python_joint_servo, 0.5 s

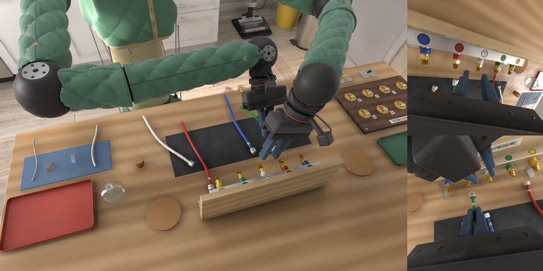R joints 88 9 -92 99 49 -93 -83, 794 189 98, 62 -9 -78, -13 -99 0, 7. L joints 81 41 -76 93 -88 80 45, 867 147 117, 8 -33 -94, -12 -94 32, 28. Torso joints 608. Camera 1117 -150 675, -53 24 -81, 40 92 1
right.servo_j([1.541, 0.165, -1.612, 1.722, 0.849, -1.615, -1.450])
right.gripper.move(0.007)
left.servo_j([1.417, 0.721, -1.322, 1.631, -1.540, 1.402, 0.780])
left.gripper.move(0.028)
torso.move(0.608)

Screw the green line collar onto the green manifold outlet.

right.servo_j([1.541, 0.344, -1.592, 1.870, 0.901, -1.603, -1.486])
right.gripper.move(0.000)
left.servo_j([1.312, 0.720, -1.244, 1.680, -1.497, 1.182, 0.813])
torso.move(0.609)
